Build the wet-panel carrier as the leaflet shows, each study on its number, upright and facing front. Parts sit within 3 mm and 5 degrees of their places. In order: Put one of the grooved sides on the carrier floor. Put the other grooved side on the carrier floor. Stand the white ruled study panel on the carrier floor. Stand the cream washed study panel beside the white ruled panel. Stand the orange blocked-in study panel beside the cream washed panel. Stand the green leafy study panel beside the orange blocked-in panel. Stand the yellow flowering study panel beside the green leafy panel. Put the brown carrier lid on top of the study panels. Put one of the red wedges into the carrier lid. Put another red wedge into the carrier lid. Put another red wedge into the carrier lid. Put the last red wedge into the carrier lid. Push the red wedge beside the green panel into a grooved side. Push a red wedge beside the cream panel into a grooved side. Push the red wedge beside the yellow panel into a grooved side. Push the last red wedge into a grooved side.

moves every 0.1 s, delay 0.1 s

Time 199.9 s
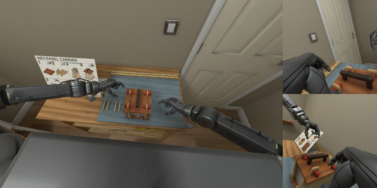C560 R527630303443582504453463580033t512508605i513571606m505537563r491534555l482533550e619589236 L467625326557582497442537427033t512492605i512429606m505463562r492466555l482467550e378560274 E505560

hold
hold
hold
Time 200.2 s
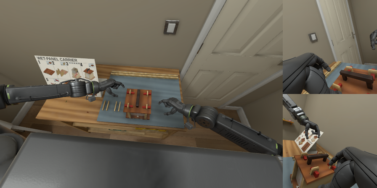C560 R527630303443582504453463580033t512508605i513571606m505537563r491534555l482533550e619589236 L467625326557582497442537427033t512492605i512429606m505463562r492466555l482467550e378560274 E505560

done
